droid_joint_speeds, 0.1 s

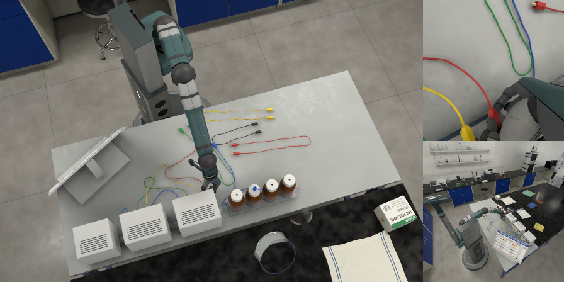R joints 106 68 58 35 -114, -177 -675 41, -67 -32 -67, 73 -10 -68, 1, tips 19 36 105, 19 59 107, 6 45 62. Torso joints 661. Base. Camera -433 -1206 1943, 20 36 -91, 83 -55 -3

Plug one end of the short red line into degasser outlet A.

[0.00, 0.07, -0.16, 0.13, -0.06, 1.00, -0.003, -0.005, 0.009, 0.000, 0.000, 0.000, 0.000, 0.000, 0.000, 0.000, 0.000, 0.000, 0.00]
